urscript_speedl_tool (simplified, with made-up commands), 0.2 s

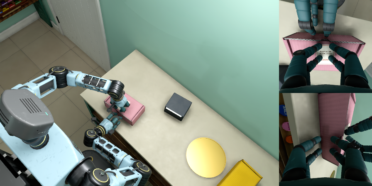R -123 1232 478, 52 53 67, 33 -85 42, 22, tips 19 -18 131, 19 20 131, -19 19 131, -19 -18 131. L -101 1184 535, 3 100 5, -83 0 56, 16, tips 18 17 131, 19 -16 131, -19 -16 131, -19 16 131. Base. Camera 1270, 0 89 46, 100 -1 0

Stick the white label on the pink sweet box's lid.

right: speedl(in_tool([-0.001, 0.002, 0.001, 0.00, 0.00, 0.00]), a=5)
right: rq_move(206)
right: set_thumb([0.000, 0.000, 0.000])
right: set_index([0.000, -0.005, 0.001])
right: set_middle([0.000, 0.000, 0.000])
right: set_ring([0.000, 0.000, 0.000])
left: speedl(in_tool([0.001, 0.001, 0.002, 0.00, 0.00, 0.00]), a=5)
left: rq_move(220)
left: set_thumb([0.000, 0.000, 0.000])
left: set_index([0.000, 0.000, 0.000])
left: set_middle([0.000, 0.000, 0.000])
left: set_ring([0.000, 0.000, 0.000])
set_base([0.000, 0.000, 0.00])
